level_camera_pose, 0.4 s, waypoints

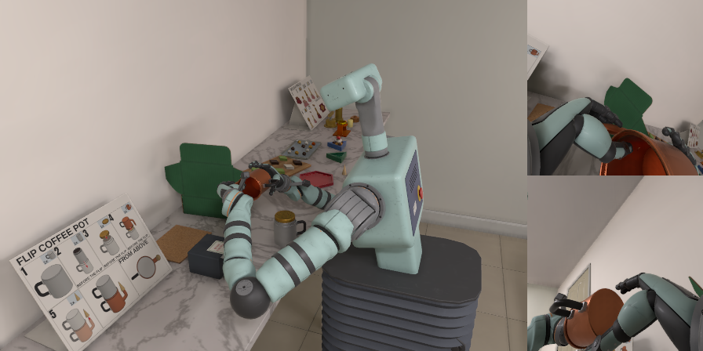R -23 589 1310, -41 -9 -91, -52 -79 31, 81, tips 12 -14 102, 17 91 104, 3 93 104. L -103 591 1271, 42 20 89, 91 -8 -41, 27, tips 14 -18 104, 18 -56 105, 3 -60 105. Base. Camera 832, -1 40 92, 100 3 0
R494647577459491409448421531081t500500500i500500500m500500500 L474648568542520589591492459027t500500500i500500500m500500500 B500500500

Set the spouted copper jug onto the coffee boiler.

R493647575459491409448421531081t500502501i500499500m500499500 L474648568542520589591491459012t504474492i499513496m501513495
